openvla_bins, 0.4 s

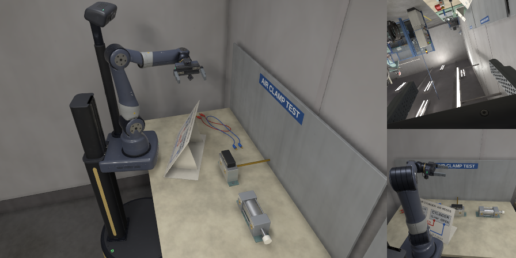R -8 -228 1280, 23 65 -72, 97 -15 17, 110. Base. Camera 1119, -3 -82 -58

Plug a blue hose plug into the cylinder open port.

142 141 152 135 137 120 166 128 128 128
